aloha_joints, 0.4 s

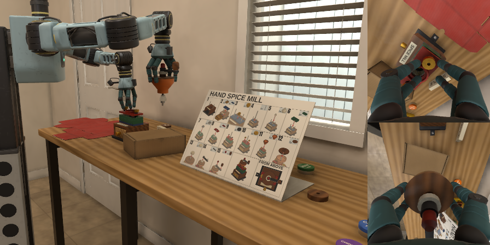R joints 92 40 -79 96 -87 102 -147, 490 -157 302, 0 0 -100, 92 39 0, 76, tips 19 -45 131, 19 47 131, -19 47 131, -19 -45 131. L joints 68 48 -81 121 -109 88 132, 401 132 154, 7 -4 -100, 50 87 0, 30, tips 19 23 131, 19 -23 131, -19 -23 131, -19 22 131. Torso joints 819. Base. Camera 148 -1403 406, 32 92 -21, 95 -33 1
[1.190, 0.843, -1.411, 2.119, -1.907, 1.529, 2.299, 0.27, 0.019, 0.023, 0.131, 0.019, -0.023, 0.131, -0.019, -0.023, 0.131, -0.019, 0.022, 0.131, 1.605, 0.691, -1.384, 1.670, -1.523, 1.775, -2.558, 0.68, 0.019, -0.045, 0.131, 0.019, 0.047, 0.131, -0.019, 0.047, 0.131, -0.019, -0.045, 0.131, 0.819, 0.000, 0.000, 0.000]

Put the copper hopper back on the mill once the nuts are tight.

[1.160, 0.840, -1.381, 2.122, -1.951, 1.583, 2.882, 0.27, 0.019, 0.024, 0.130, 0.019, -0.023, 0.131, -0.019, -0.022, 0.131, -0.019, 0.022, 0.131, 1.606, 0.692, -1.383, 1.672, -1.523, 1.776, -2.556, 0.55, 0.018, -0.017, 0.128, 0.027, 0.005, 0.122, -0.011, 0.004, 0.122, -0.016, -0.005, 0.122, 0.819, 0.000, 0.000, 0.000]
